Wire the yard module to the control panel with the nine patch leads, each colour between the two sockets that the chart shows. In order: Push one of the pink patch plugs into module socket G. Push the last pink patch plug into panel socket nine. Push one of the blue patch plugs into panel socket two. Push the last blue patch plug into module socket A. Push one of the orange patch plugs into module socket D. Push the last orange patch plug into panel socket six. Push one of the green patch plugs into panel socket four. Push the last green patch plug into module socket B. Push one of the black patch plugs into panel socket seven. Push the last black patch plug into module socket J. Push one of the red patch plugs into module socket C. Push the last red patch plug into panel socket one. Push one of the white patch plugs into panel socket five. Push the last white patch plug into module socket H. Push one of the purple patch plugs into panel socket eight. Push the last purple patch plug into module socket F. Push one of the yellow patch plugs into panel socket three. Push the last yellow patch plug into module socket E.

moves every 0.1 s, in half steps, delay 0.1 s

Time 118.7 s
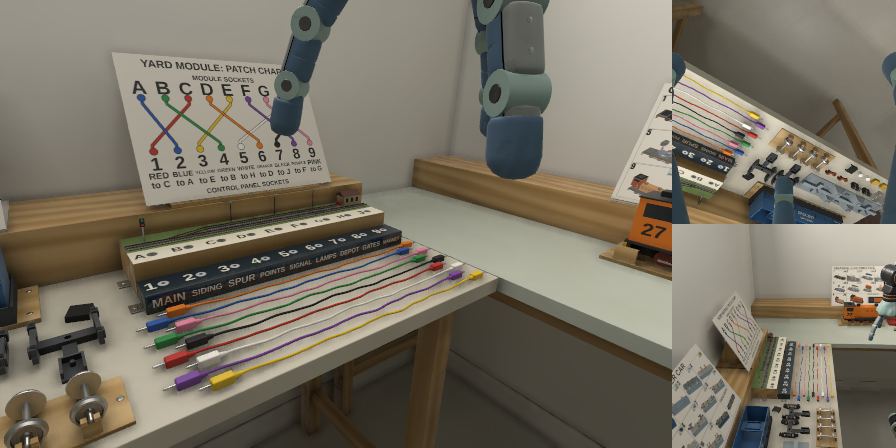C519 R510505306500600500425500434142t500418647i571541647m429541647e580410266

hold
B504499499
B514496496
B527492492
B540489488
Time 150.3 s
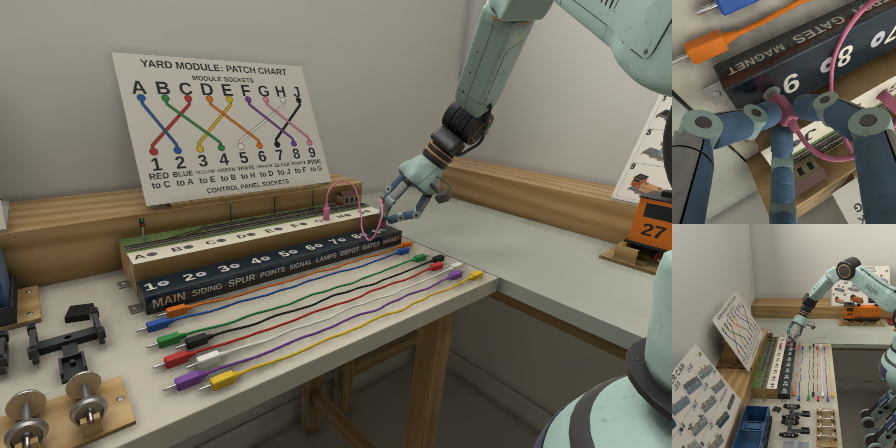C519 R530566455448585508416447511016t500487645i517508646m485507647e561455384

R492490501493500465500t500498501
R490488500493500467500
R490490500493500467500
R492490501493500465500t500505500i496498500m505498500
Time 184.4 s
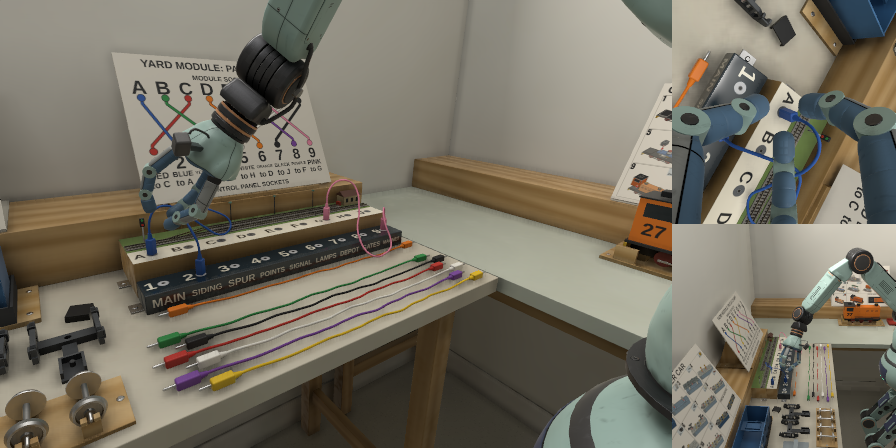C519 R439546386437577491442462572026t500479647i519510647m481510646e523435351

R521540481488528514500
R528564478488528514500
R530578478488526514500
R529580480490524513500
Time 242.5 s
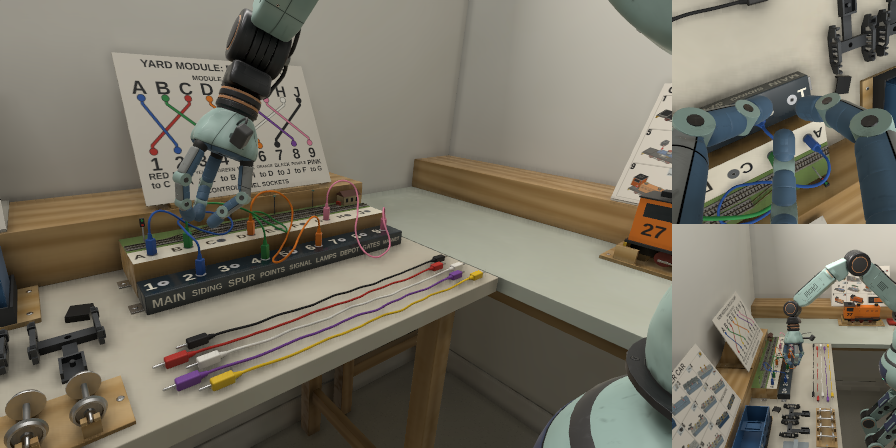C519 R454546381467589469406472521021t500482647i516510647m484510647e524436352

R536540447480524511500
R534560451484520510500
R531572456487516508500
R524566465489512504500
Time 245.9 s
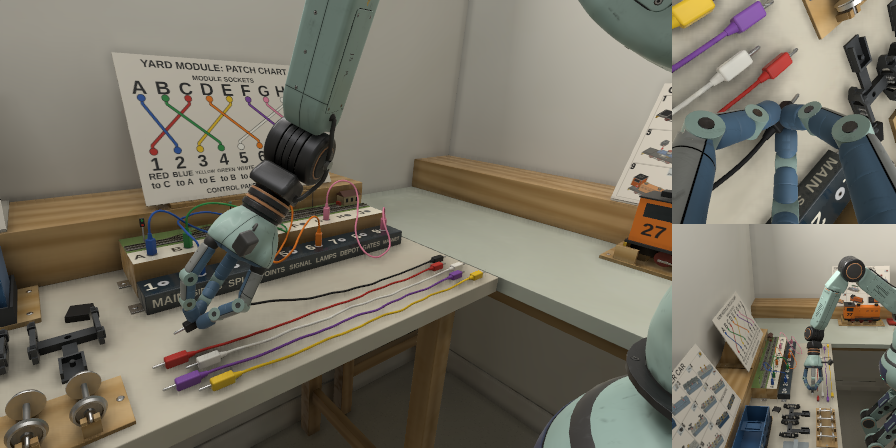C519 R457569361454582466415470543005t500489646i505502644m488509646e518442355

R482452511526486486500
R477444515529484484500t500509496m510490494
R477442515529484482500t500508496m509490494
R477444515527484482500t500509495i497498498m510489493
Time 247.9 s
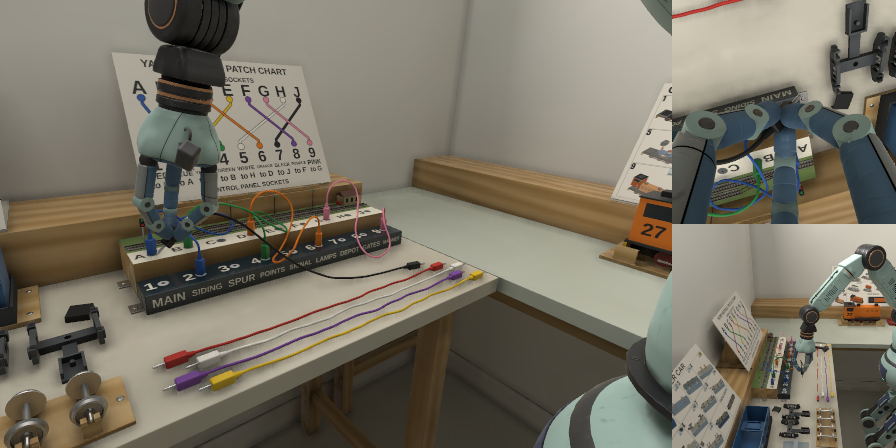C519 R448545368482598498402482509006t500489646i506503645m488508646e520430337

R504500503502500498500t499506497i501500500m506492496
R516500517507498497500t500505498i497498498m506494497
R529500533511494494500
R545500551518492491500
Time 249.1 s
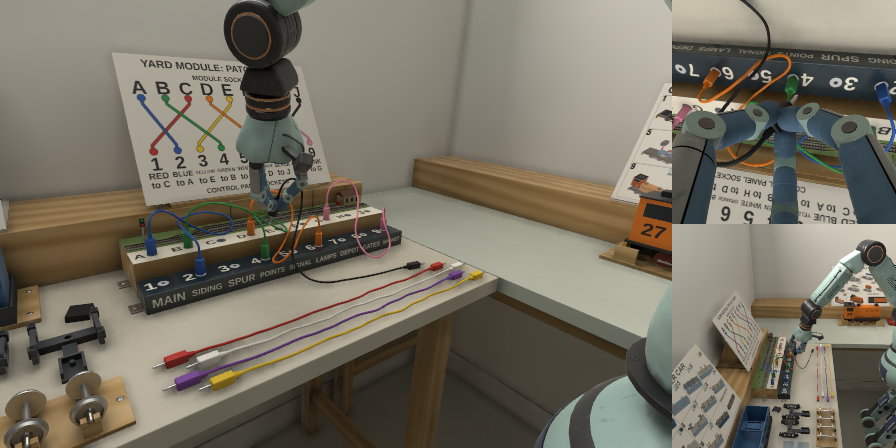C519 R478545402499594534401504488003t500489646i503502643m488508646e528427341

R566500573527488484500t499510495
R568500573526490486500t499510495
R566500573526490486500
R562502568527488484500
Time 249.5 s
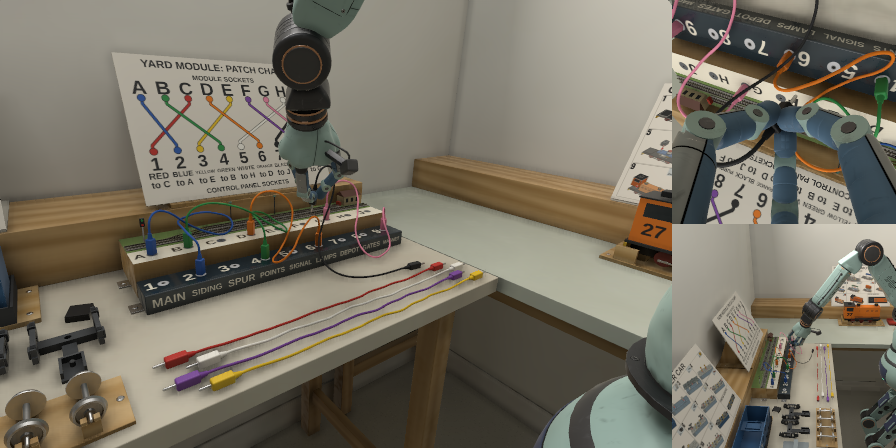C519 R493545418505586551403517482003t500489646i503501643m488508646e531427344

R559512562527488484500
R547534552522490487500
R533554537518494491500
R517566519515496492500t499510495i498498499
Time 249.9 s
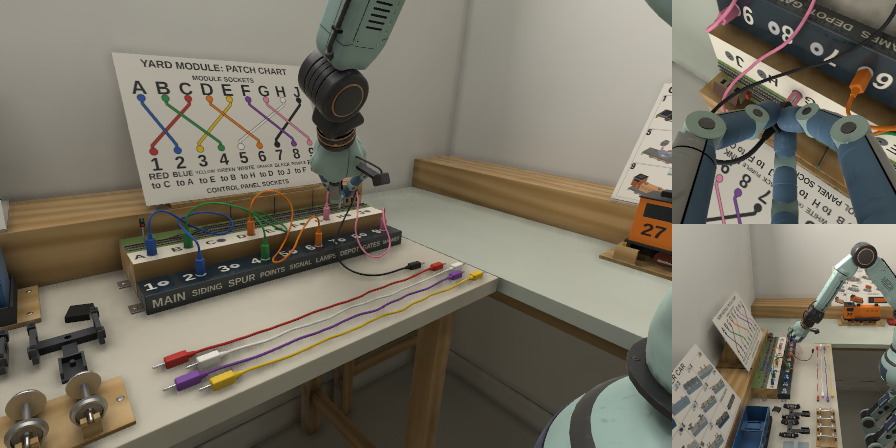C519 R504550431509575565407530478003t500489646i503501643m488508646e531431350

R505564507511496496500
R500552500
R500538500t499508496i501500501m508490495
R500520500t499507496i502501501m507491495
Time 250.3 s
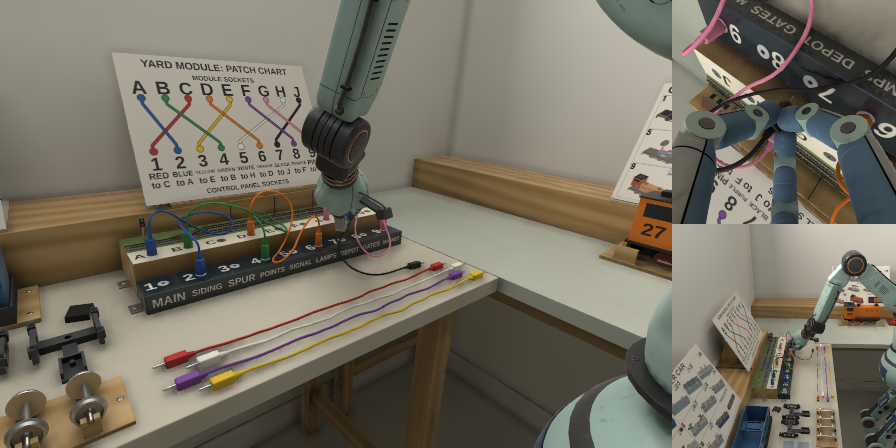C519 R505562433509571570409534478003t500489646i503501643m488508646e526439358

Rt499508496
Rt499508496
Rt499508496
hold
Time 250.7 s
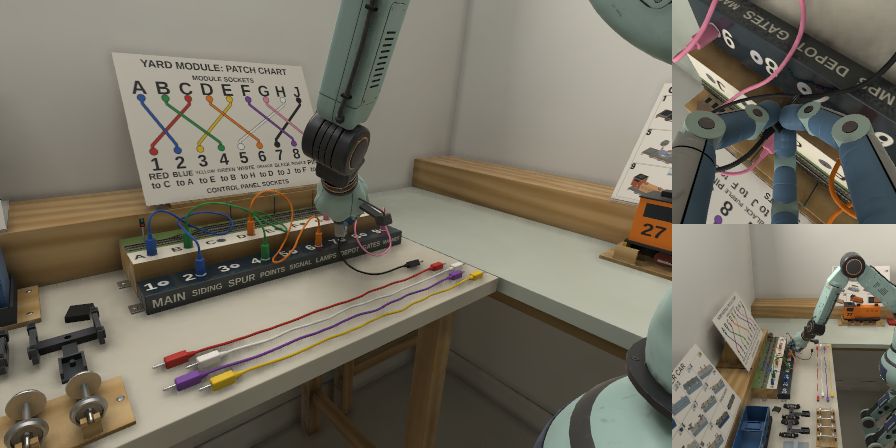C519 R505564433509571570409534478005t500489646i505502644m488508646e525441360

R502496500496500499500t500506497i498499499m506493496
R502488500492500501500t500504498i499500499m504494497
R489488506491500503500i501501500
R473494516t500506497i501500500m505493496
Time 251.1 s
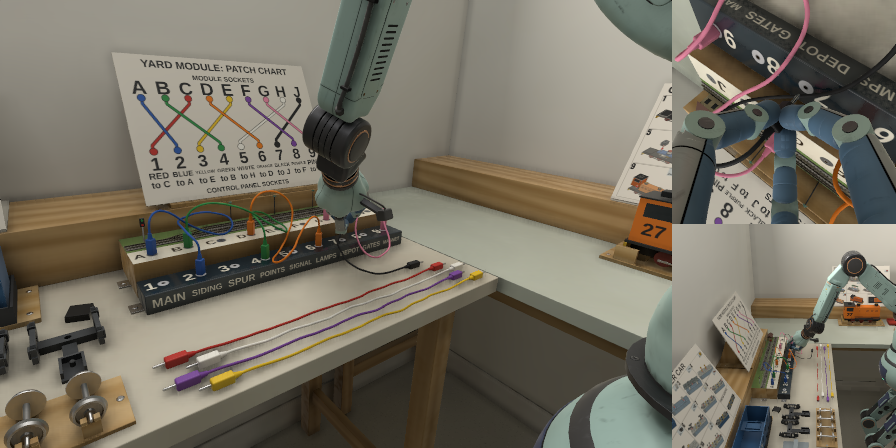C519 R505562433509573567408533477005t500488646i504502644m488508646e526440359

R474504514t500505498i499500500m505494497
R485512508
R495514503
R500516500
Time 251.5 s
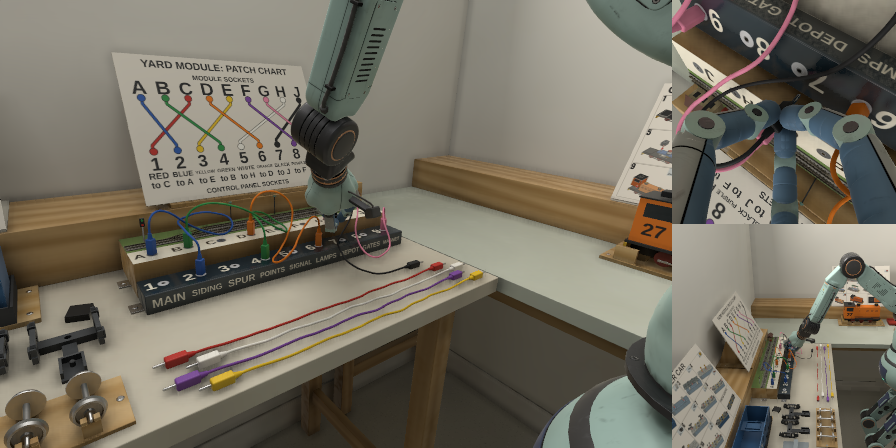C519 R501563436509574566408532476005t500488646i504503644m488508646e524442360

R504512499
R509506497
R515502496
R519500495
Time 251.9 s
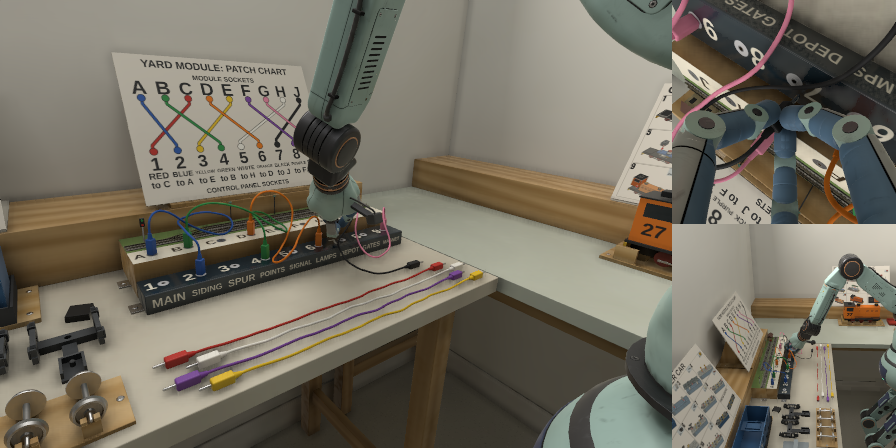C519 R503566435509574566408532476005t500488646i504503644m488508646e524443361

R523500493
R526500492
R526500492
R526500492
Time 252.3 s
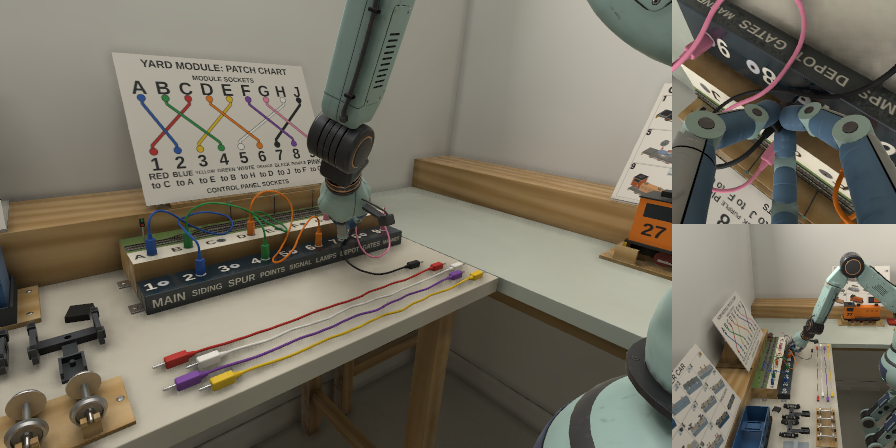C519 R507566434508574566408532476005t500488646i504503644m488508646e526442361

R519500495
hold
R491498503
R472498508
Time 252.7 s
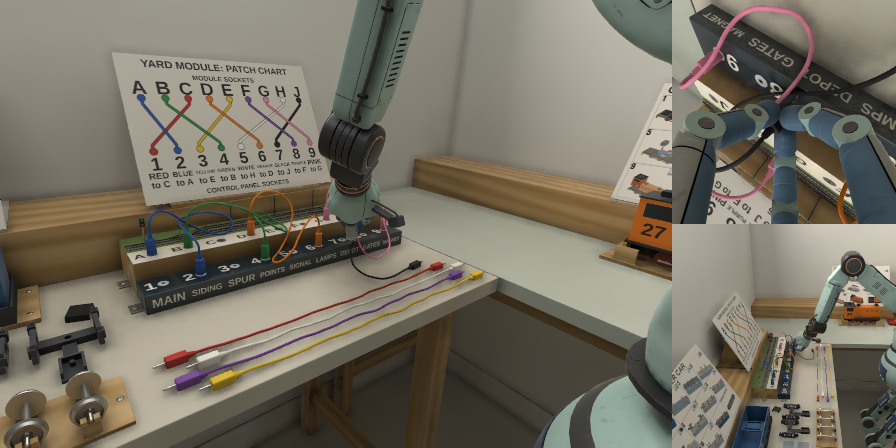C519 R510565433508574566408532476005t500488646i504503644m488508646e527441361

R471498508
R482498501
R492500497
hold
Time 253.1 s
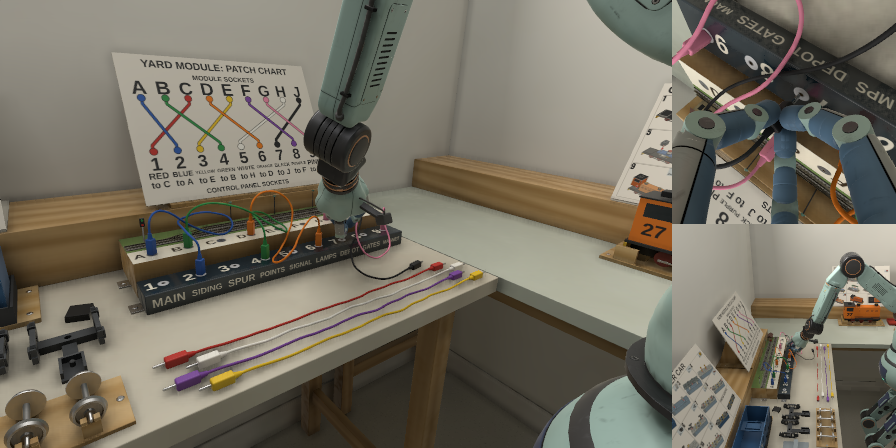C519 R505565434509574566408532476005t500488646i504503644m488508646e526442360

R500500500
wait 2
R500500498500500498500
R499502496503500496500
R498504498503500496500
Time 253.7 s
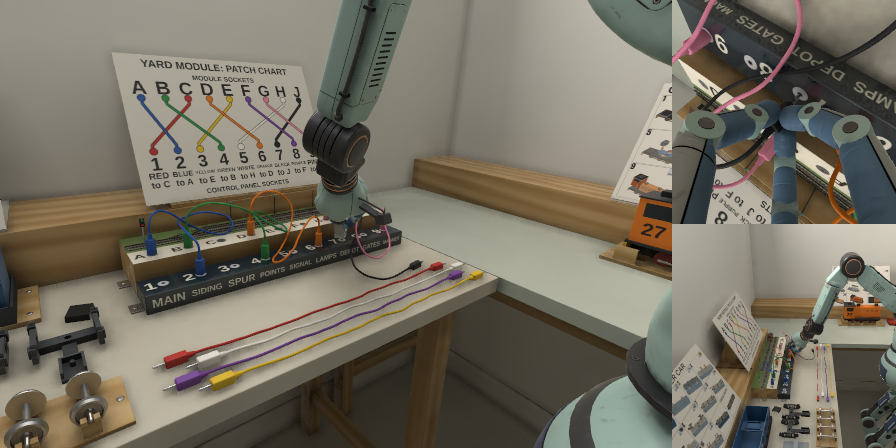C519 R505565433509574567409533476005t500488646i504503644m488508646e525442360

R498504502
R499504506
R499504506
R499506504i501500500m504494497
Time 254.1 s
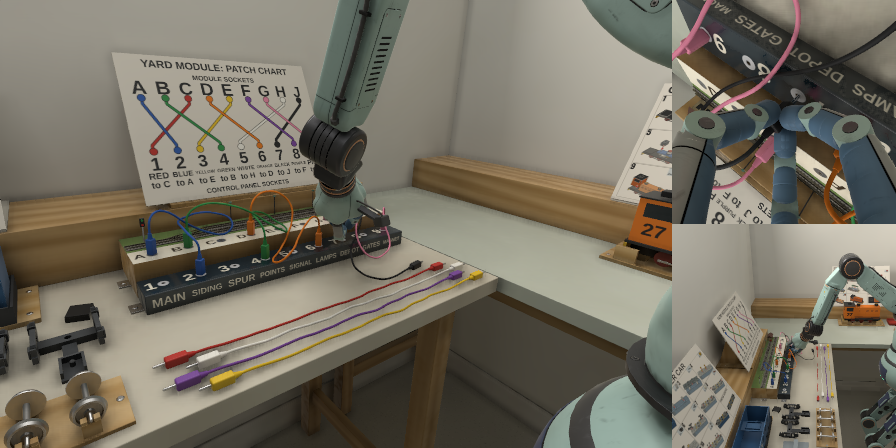C519 R505566434510573567409534477005t500488646i504503644m487508646e524443361

R500508502i500499499
R500508500
R500510500t500506497i499499499
R500510500t500507497i498499499m506494497
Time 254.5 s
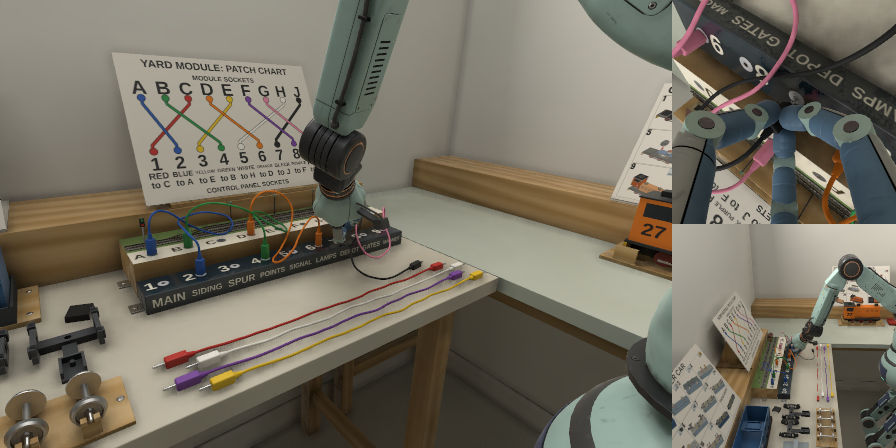C519 R505567434510573567409534477005t500488646i504502643m487508646e524444361

Rt500508496i497498498m508493496
Rt500506497i498499499m507494496
Rt500507497i497498499m508493496
Rt500508496i496497498m510492494
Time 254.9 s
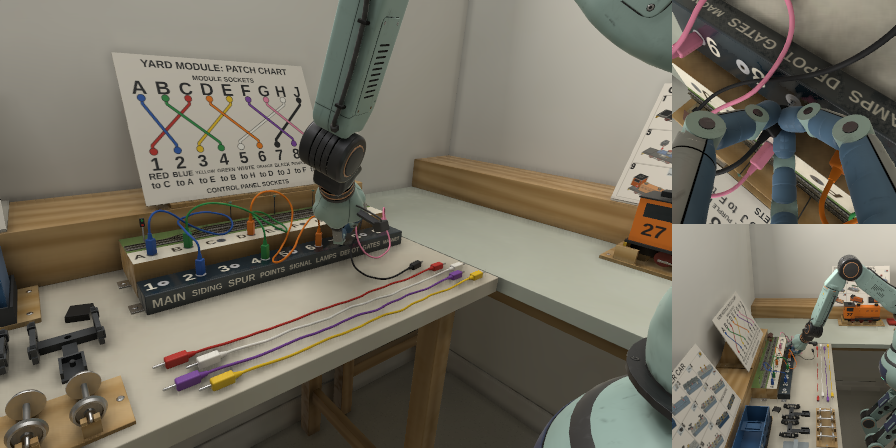C519 R505568434510573567409534477004t500489646i503502643m487508646e523444362

Rt500509495i495497497m511491493
R502504502m512491493
R502506502t500510495
R500508502
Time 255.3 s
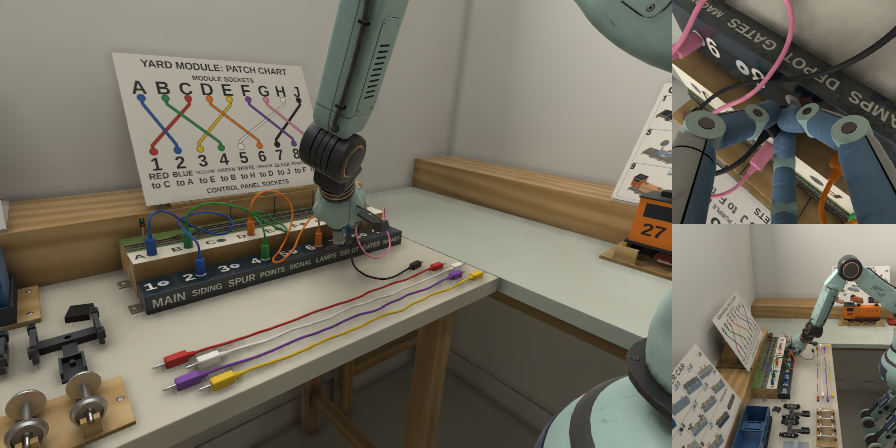C519 R505568434510573567409534477003t500489646i502502643m487508646e523445362

Ri495497497
hold
hold
R500500500t500508496m510493495
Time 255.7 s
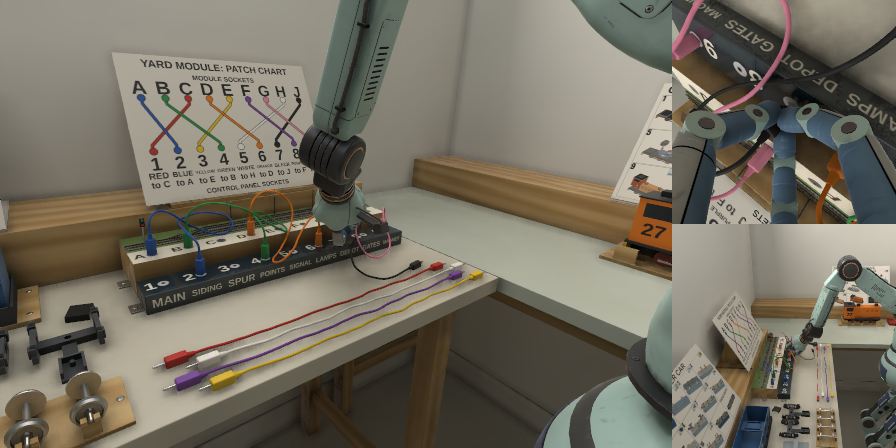C519 R505569434510573567409534476003t500489646i502502643m487508646e523445362

R500500500498500500500t500503498i498499499m504497498
R502496502486500502500t500499500i501500500m499500500
R503490507473500502500t500497500i503502500m497501500
R503486509469500503500t500497500m497501500
